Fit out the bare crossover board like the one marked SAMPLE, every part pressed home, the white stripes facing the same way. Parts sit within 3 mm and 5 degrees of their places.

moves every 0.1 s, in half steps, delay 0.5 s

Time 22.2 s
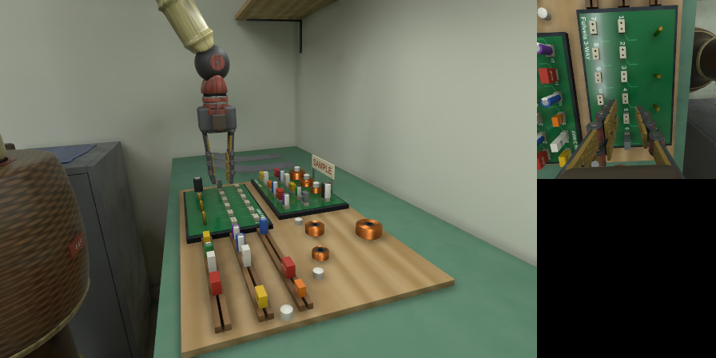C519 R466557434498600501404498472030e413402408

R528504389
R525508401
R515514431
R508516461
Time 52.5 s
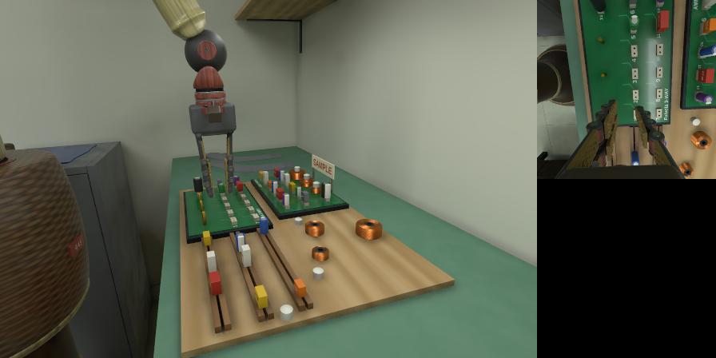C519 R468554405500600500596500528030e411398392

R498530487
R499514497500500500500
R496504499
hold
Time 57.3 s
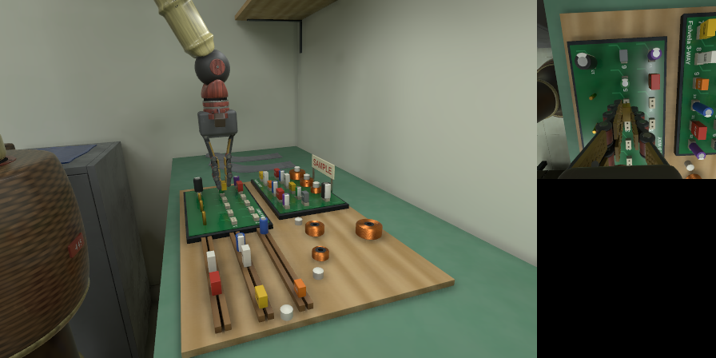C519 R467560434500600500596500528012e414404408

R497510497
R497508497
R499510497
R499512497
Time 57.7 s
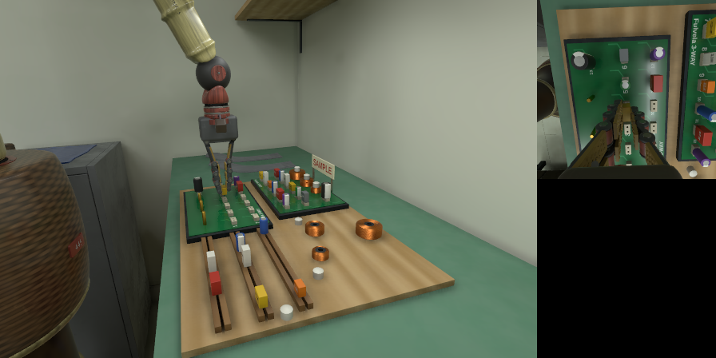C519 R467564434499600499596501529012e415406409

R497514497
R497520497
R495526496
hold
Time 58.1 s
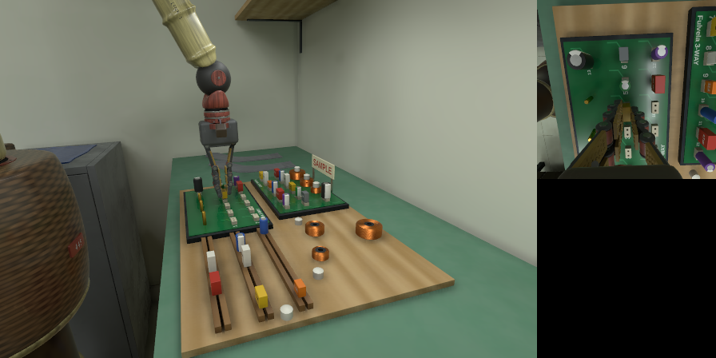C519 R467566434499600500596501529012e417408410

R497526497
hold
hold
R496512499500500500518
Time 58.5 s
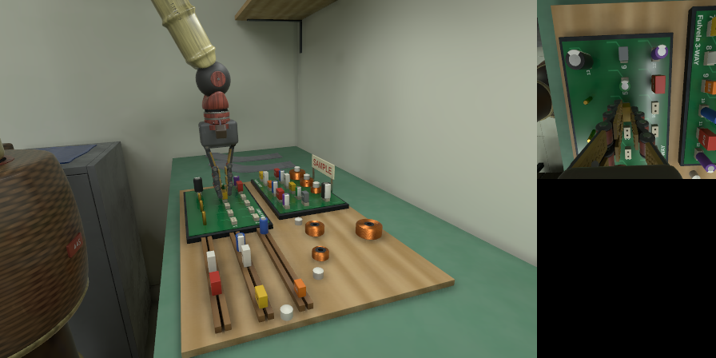C519 R467566434500600500596500529012e418409410

R498500499
R498498499
hold
hold
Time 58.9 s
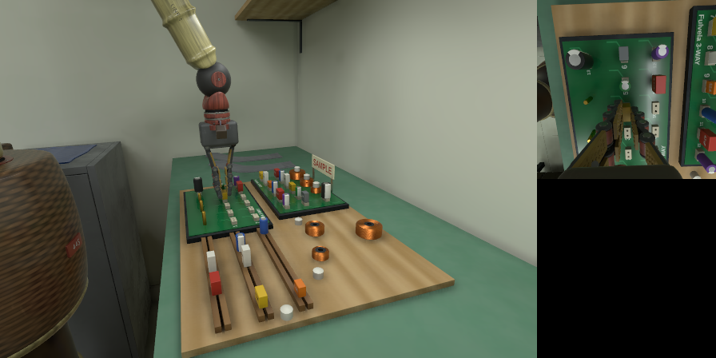C519 R467567434499600500596501529012e418409410

hold
hold
R499494497
R499484497
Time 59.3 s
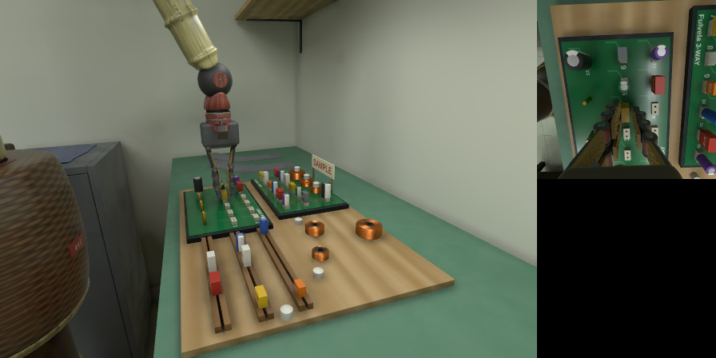C519 R467567435499600499596501529020e418409410

R501470496
R507458485
R514454469
R533460441
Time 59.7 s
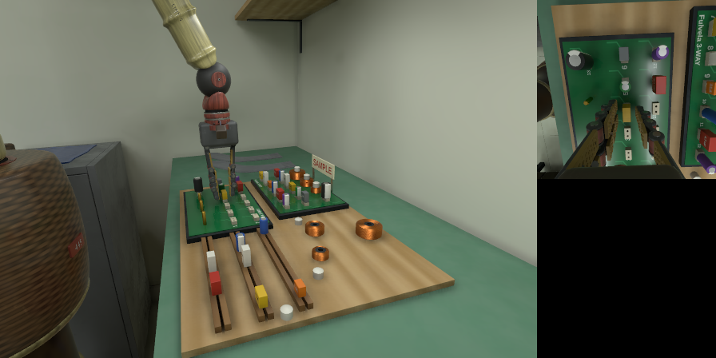C519 R467567434499600500596501529030e417408410

R547472416
R558484401500502500500
R561492398
R560496395
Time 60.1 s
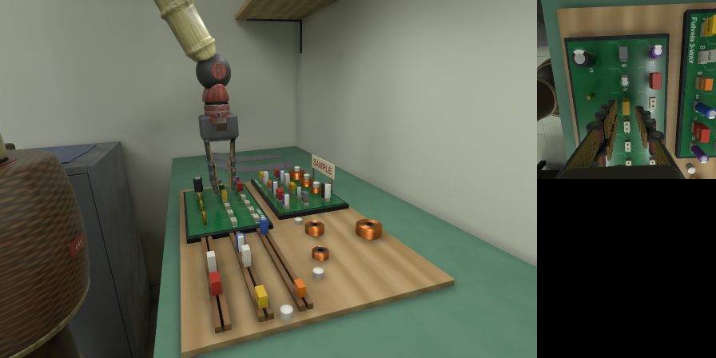C519 R467561433499600500596501529030e415406408

R560500397
R556504402
R548510412
R535514435
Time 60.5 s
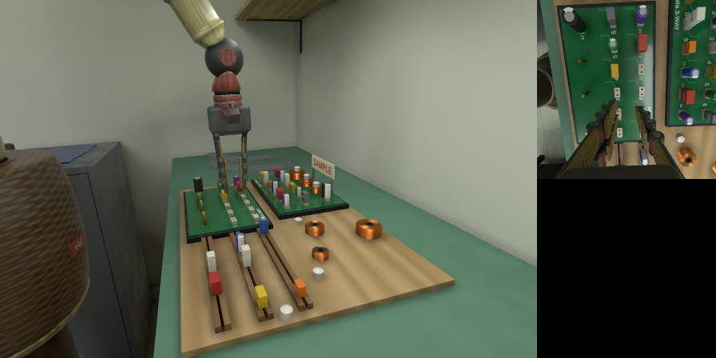C519 R478556417499600500596501528030e417403399

R520514462
R507510485
hold
hold
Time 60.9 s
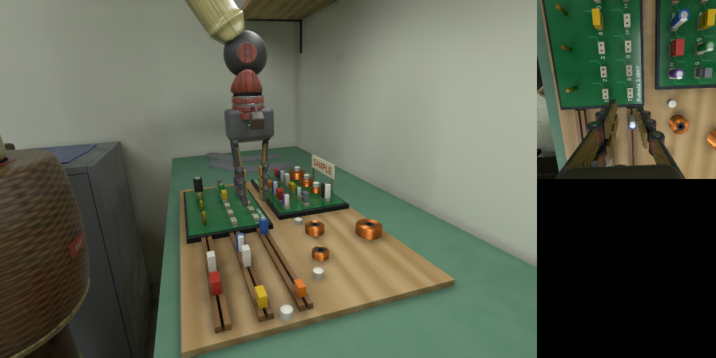C519 R489557397499600501596501528030e423406389

hold
hold
hold
R499504497
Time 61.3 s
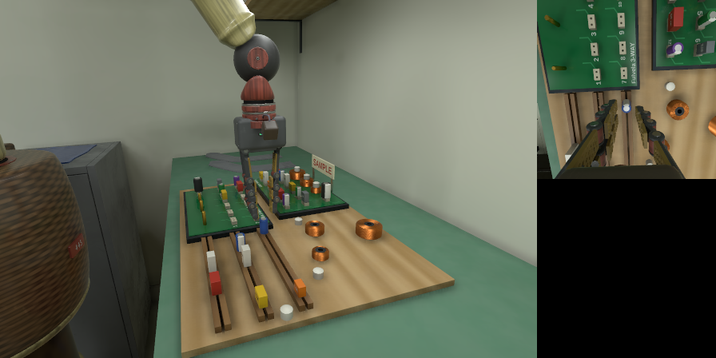C519 R494560390499600500596501528030e427409384

R499514497
R499528497
R498538499
R498536499
R498524499501500498470
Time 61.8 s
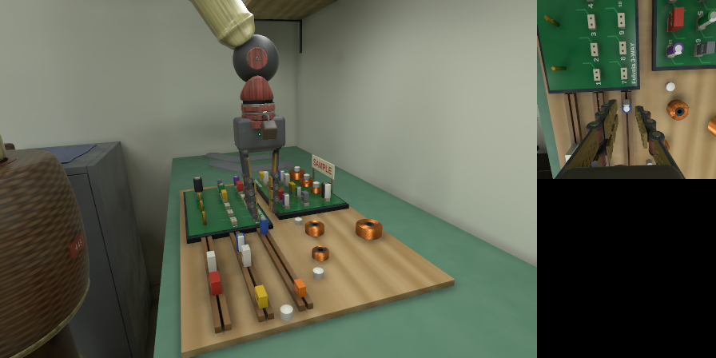C519 R494560390499600500596501528030e427409385

R500510500
R496504499
hold
hold
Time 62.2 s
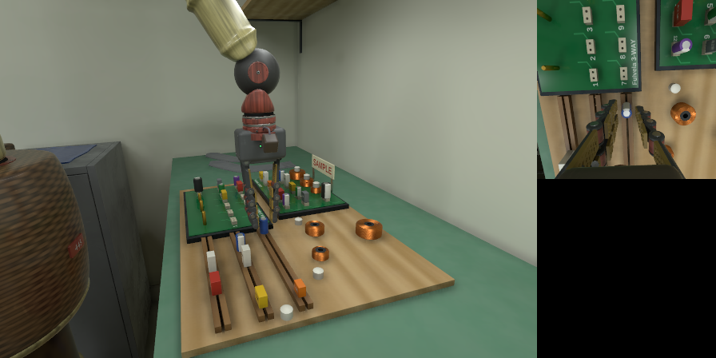C519 R493567390499600500596501528030e430413385

hold
hold
hold
hold
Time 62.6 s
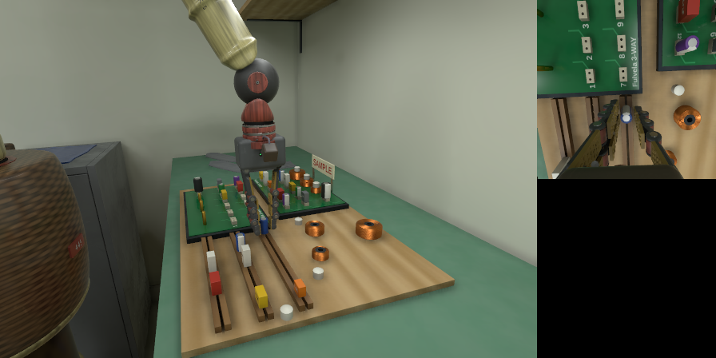C519 R494569390500600500596500528024e432415385

hold
R498492499
R498478499
R498462499
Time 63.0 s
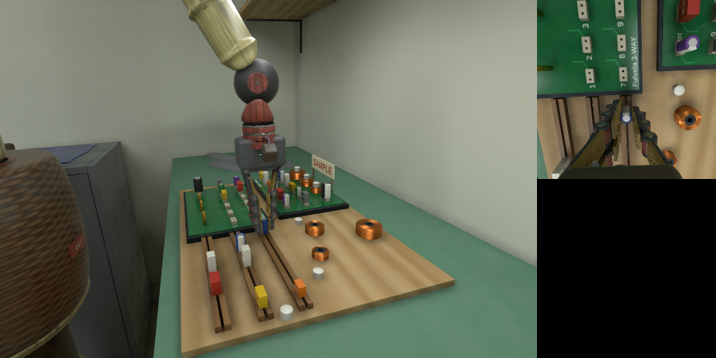C519 R494569390500600500596500528016e432415385

R495450509
R490446524
R483452555
R474464582
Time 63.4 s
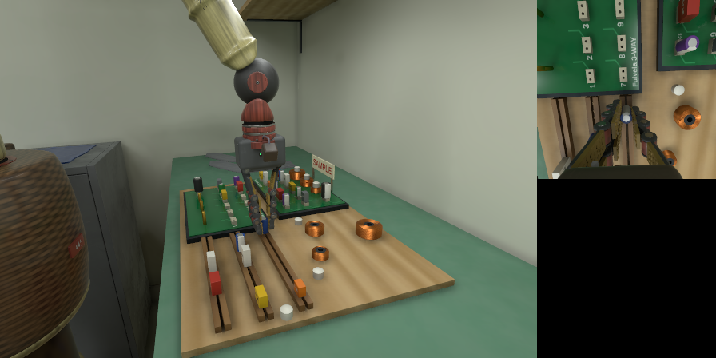C519 R494569390500600500596500528015e432415385

R468478603
R465488611
R463496612
R463500612
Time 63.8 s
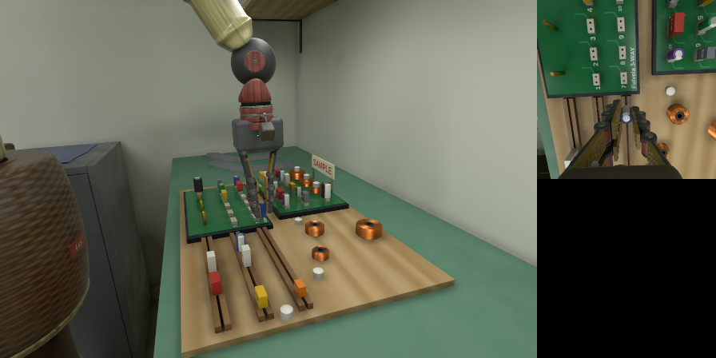C519 R493560393500600500596500528015e427410386

R467502605
R471506594
R477510566
R486514538
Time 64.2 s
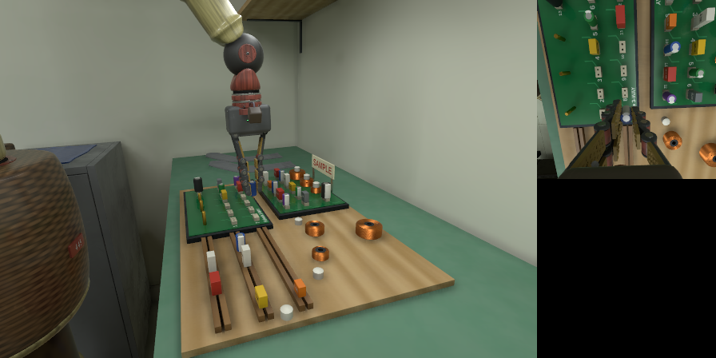C519 R487556411500600499596500528015e422406396

R494510513
R497506501
R499500497500500500500
hold
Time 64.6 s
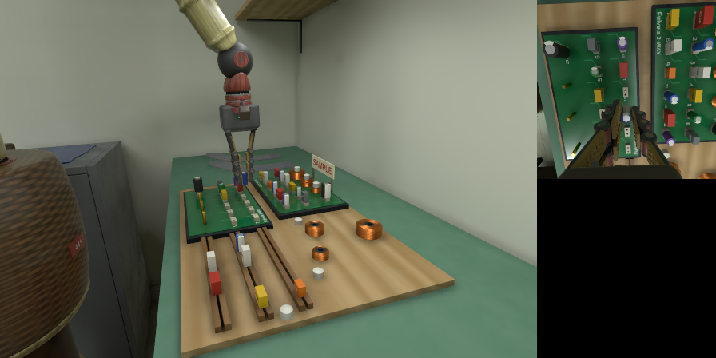C519 R481557433500600499596500528015e419407407

hold
hold
hold
R499508497
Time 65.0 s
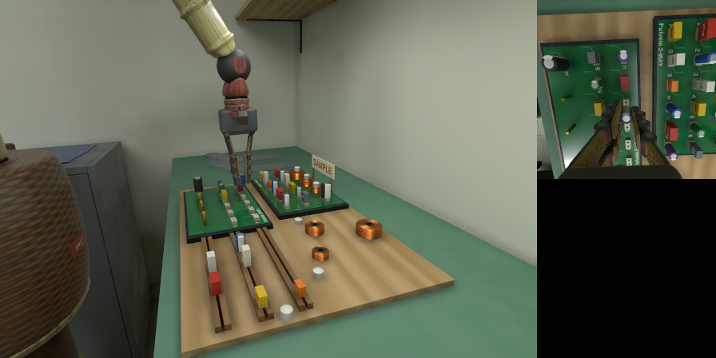C519 R479560438500600500596500528015e419408410

R499518497
R498522499
R500514500
R499510497
R497508497
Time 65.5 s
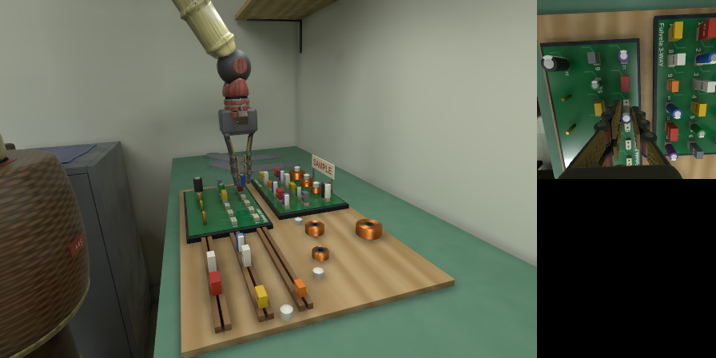C519 R479560438500600499596500528015e420409410

R497508497
R499508497
R499512497
R497514497
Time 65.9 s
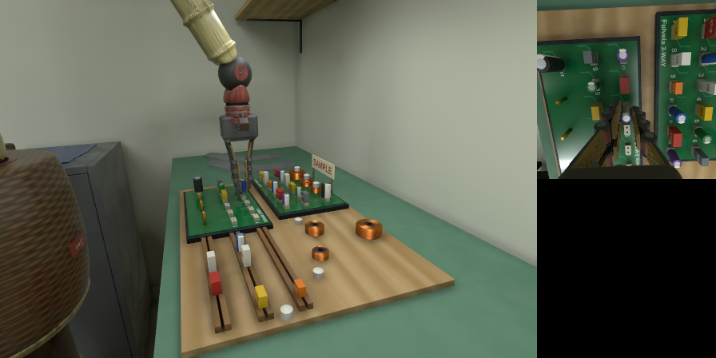C519 R479564438500600499596501528015e422411411

R497520497
R495526496502500501500
Re526514512
hold
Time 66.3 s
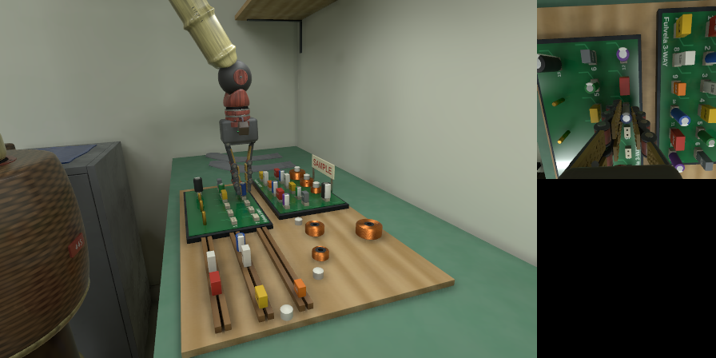C519 R479566438500600499596500528015e423413411

hold
hold
R497512497500500500515
R499500497
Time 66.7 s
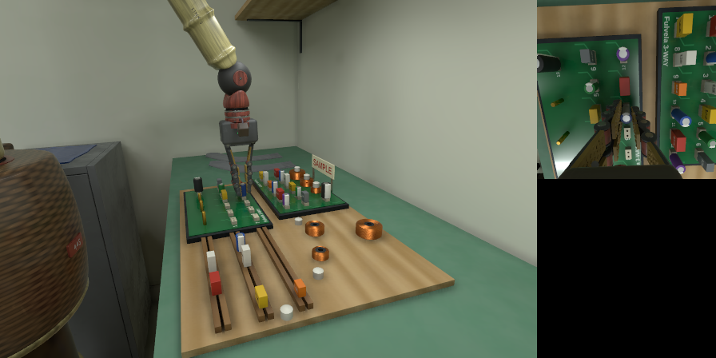C519 R479566438500600500596500528015e423413412

R499498497
hold
hold
hold
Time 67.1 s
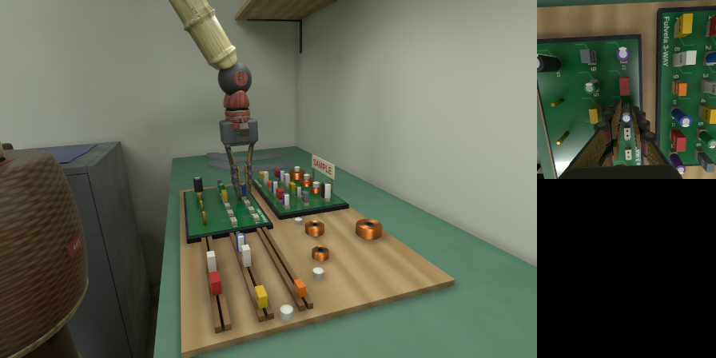C519 R479566438500600500596500528015e424413412

hold
R496492499
R496482499
R499470497
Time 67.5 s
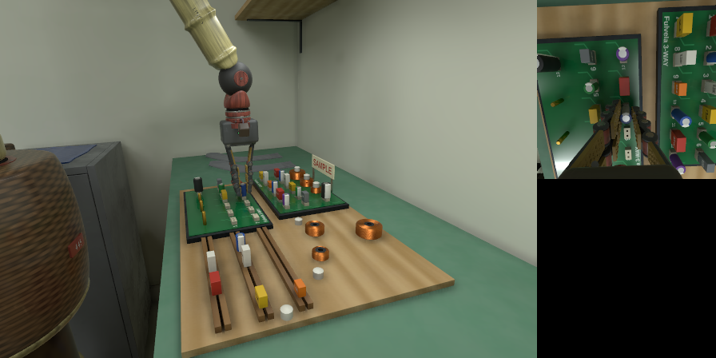C519 R479567438500600500596501528017e424412412

R500458494
R498454487
R494460460
R492470432
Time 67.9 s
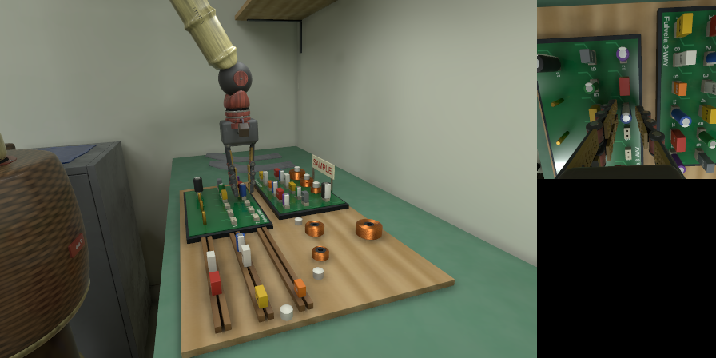C519 R479566438500600500596500528031e423412412

R488482404
R489488388
R487494381
R487496381
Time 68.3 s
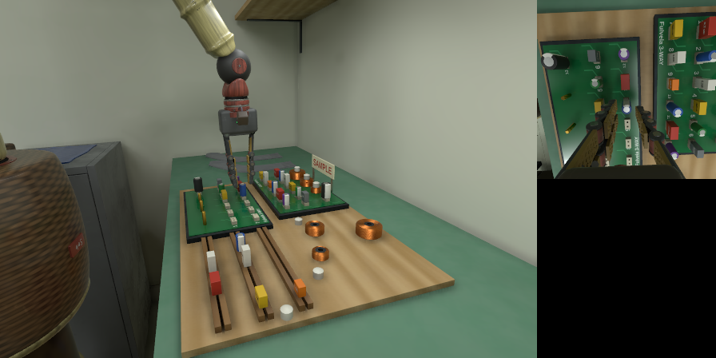C519 R479559437500600500596500528030e420408410

R487498381
R488498379
R488498379
R488498379
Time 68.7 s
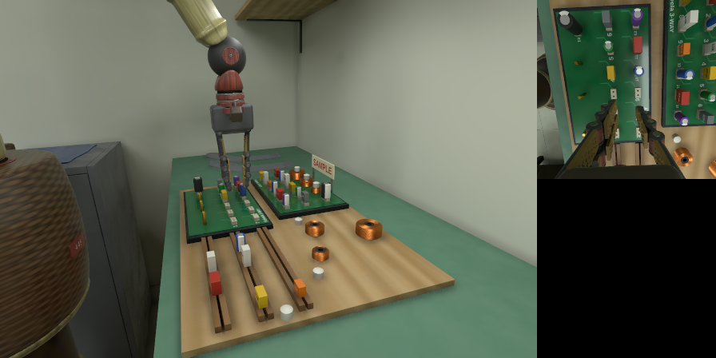C519 R477556417500600501596500528030e417403400

R487498381
R489500381
R489504390
R489510400
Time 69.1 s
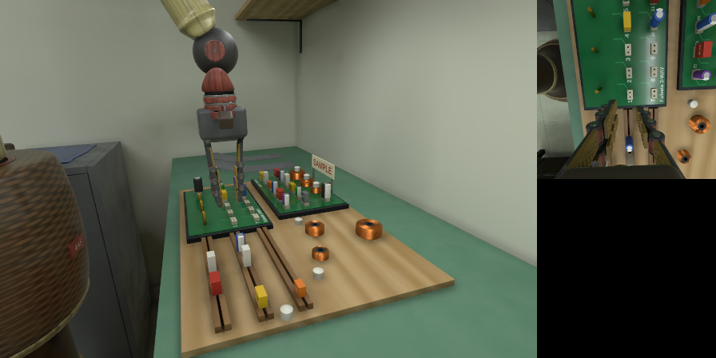C519 R475556394500600501596500528031e416400387

R492514431
R496516461
R498510487
hold
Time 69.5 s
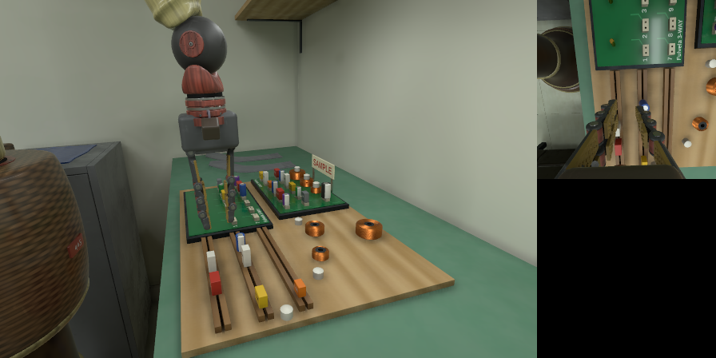C519 R473556373500600501596500528030e415399375

hold
R498496499498500499500
R498498499
hold
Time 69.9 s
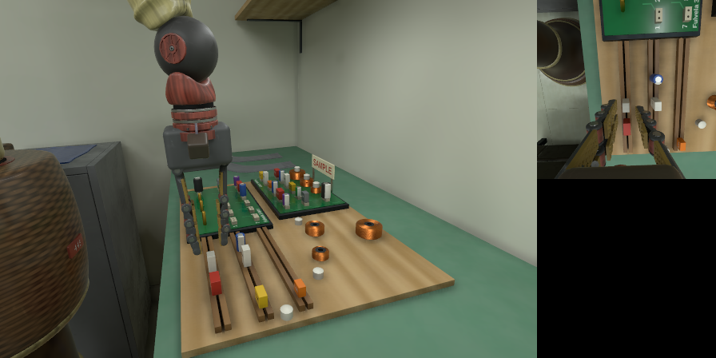C519 R472559358500600501596500528030e416401367

hold
hold
hold
R497496503
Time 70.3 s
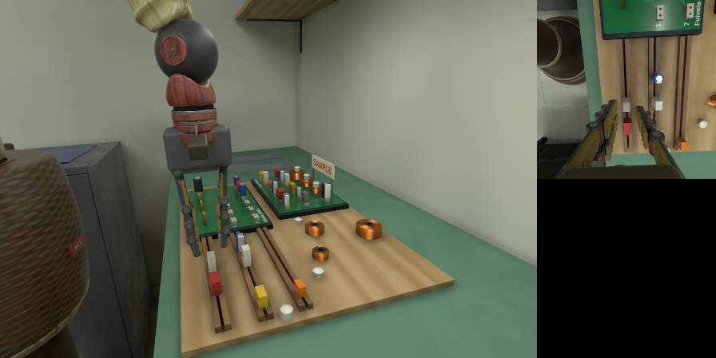C519 R472559358500600500596500528030e416402367

hold
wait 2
R499506502
R499516502
R497532501
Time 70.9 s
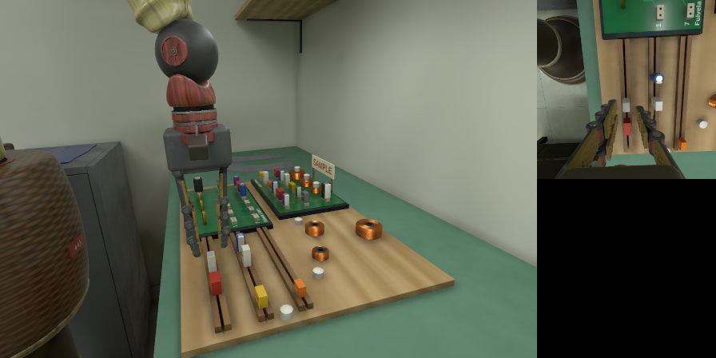C519 R472559358500600500596500528030e416402367

R497540501500502500500
R497538501
R497526501498500499470
R497512501
R496504501
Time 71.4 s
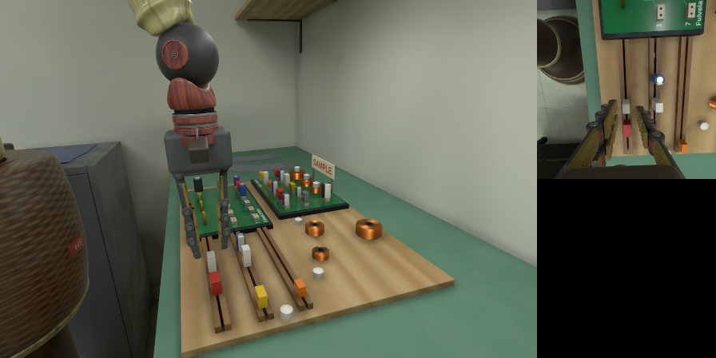C519 R472561358500600500596500528031e418403367

R498500499501500498500
hold
hold
hold
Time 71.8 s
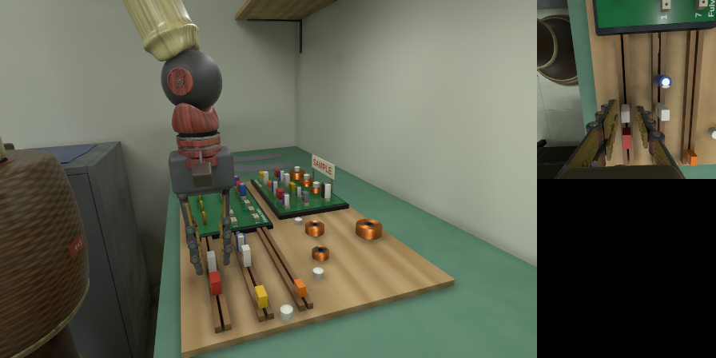C519 R472568358499600500596501527030e422408367

hold
hold
R497496501
R497492501
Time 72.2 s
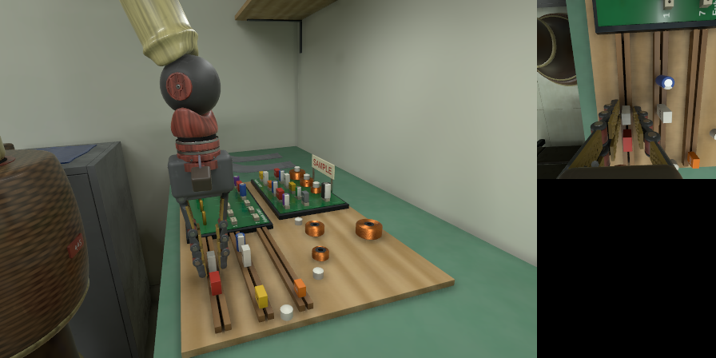C519 R472570358500600499596500527022e423408367

R497480501
R497468501
R498454508
R498446520
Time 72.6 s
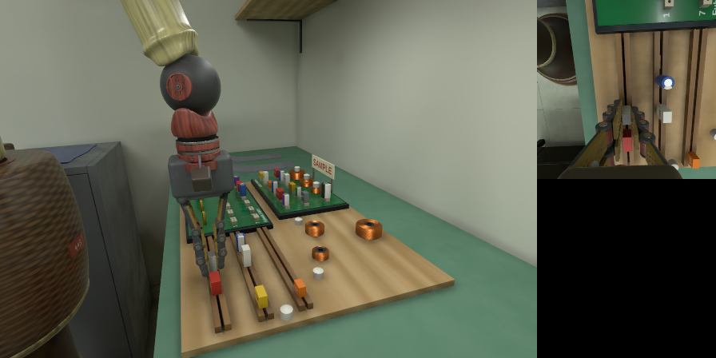C519 R472570358500600500596500528012e423408367

R498450546
R497462568
R497476591
R497484604
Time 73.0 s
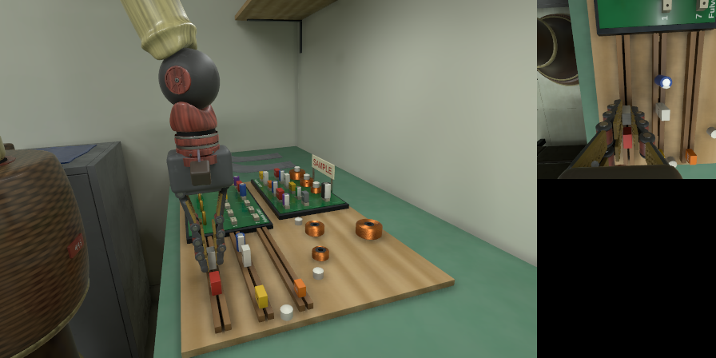C519 R472567358500600500596500528012e421406367

R494492611
R494494611
R494496611
R497498610
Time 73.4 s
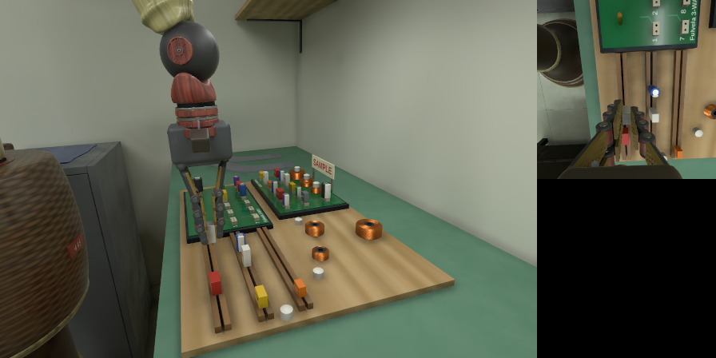C519 R471558366500600499596500527012e415400372

R497500610504498501500
R496500608
R496504599
R496508585
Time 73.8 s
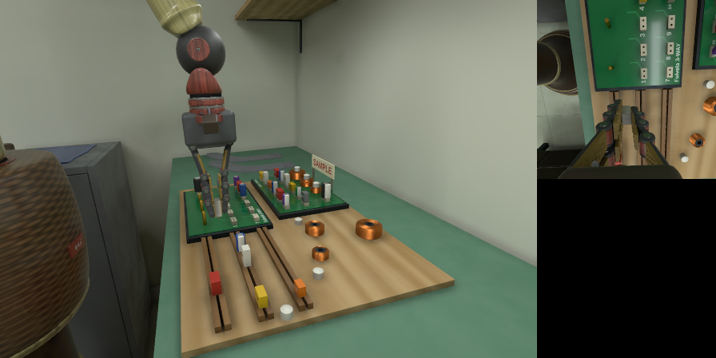C519 R471556385500600498596500528012e414399384

R497510558
R496512532
R498510512
R499506502
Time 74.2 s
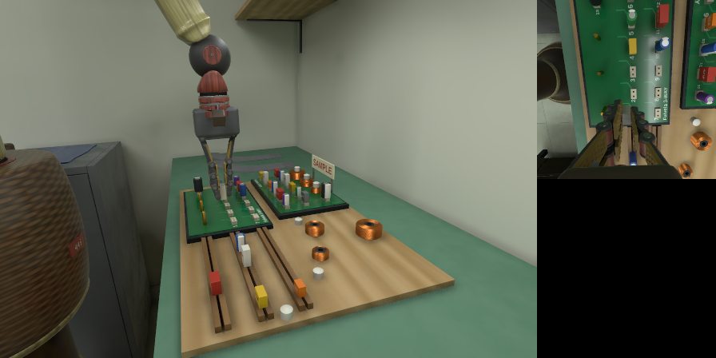C519 R470556410500600499596501528012e414400395

hold
hold
hold
hold
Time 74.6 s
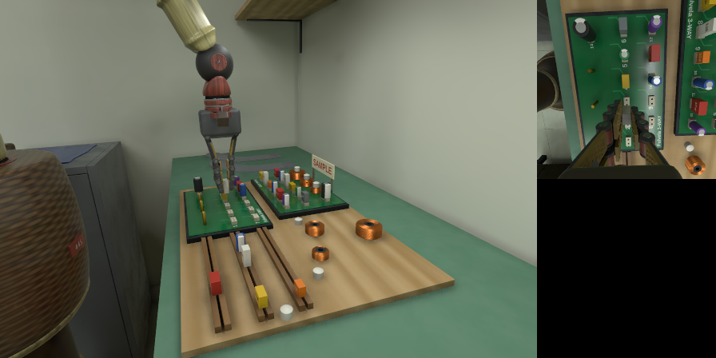C519 R470559423500600499596501528012e415403402

hold
R499498496
hold
hold
R499496497
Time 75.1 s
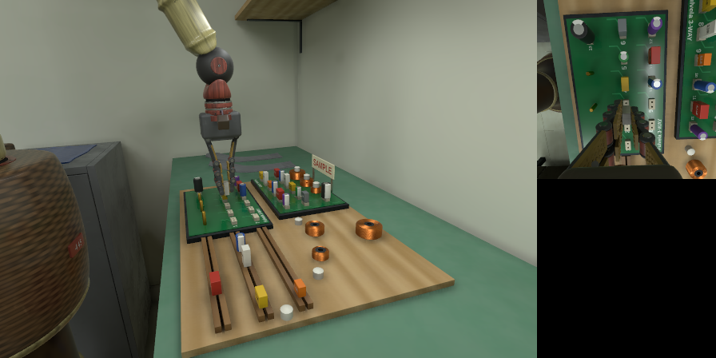C519 R470560424500600500596501528012e416404403

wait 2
R497506497
R497516497
R497520497
R499516497501500498500
R499512497
R496510499
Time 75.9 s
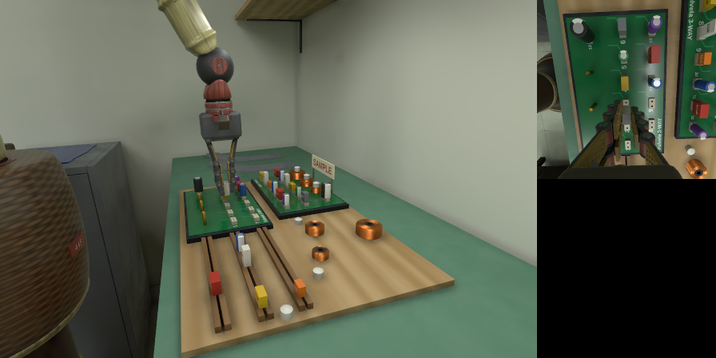C519 R470560423500600500596501528012e416404402

R498508499
R499508497
R499510497
R497512497
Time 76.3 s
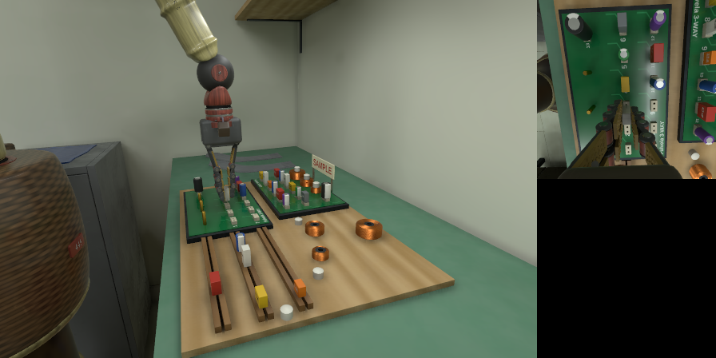C519 R470564423500600500596500528012e418406403

R495518496
R495524496
Re526516512
R497524497
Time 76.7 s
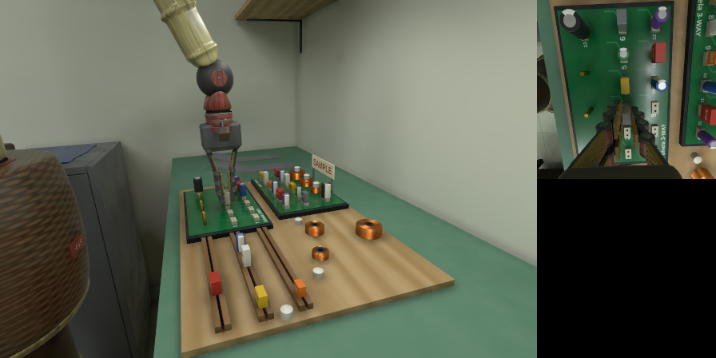C519 R470566423500600500596500528012e419407404

hold
hold
R497512497500500500518
R499500497
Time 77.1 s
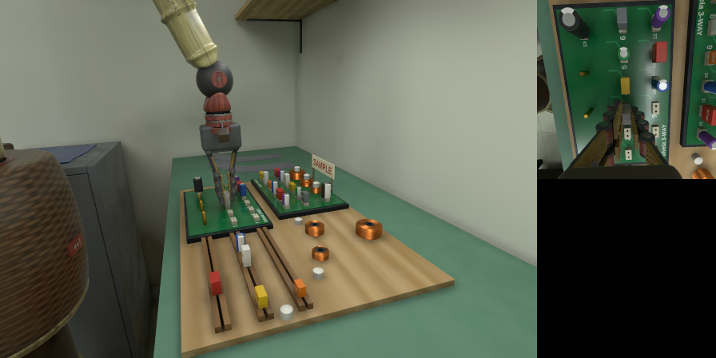C519 R470567423500600500596500528012e420408404

R499498497
hold
hold
hold
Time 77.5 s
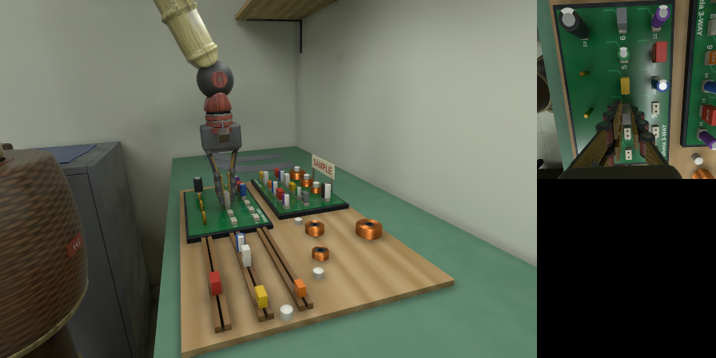C519 R470567423500600500596500528012e421408404

hold
R497492497
R497482497
R499470497
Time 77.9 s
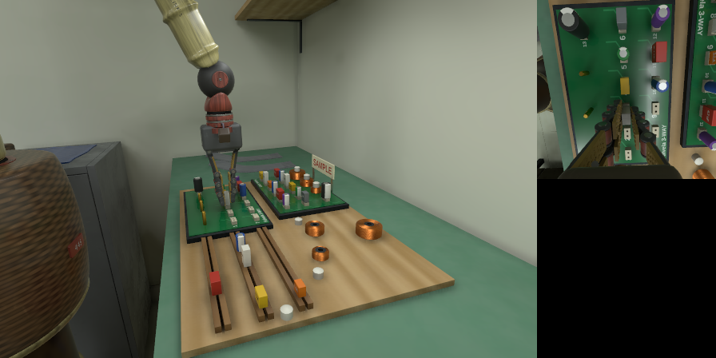C519 R470567423500600499596500528016e420408404

R499456496
R501452490
R512458468
R524470443
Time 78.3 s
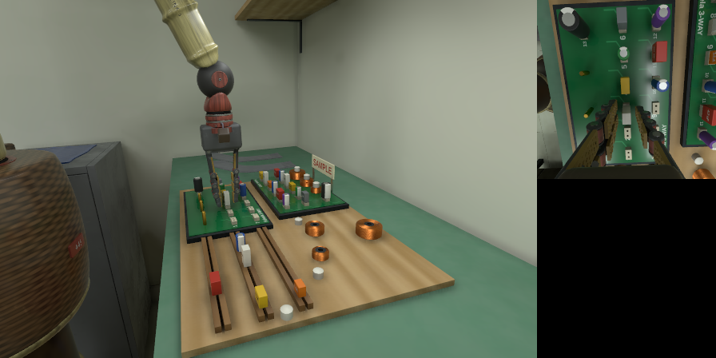C519 R470567423500600499596500528030e420407404

R539482416
R546488399
R547494389
R547496389
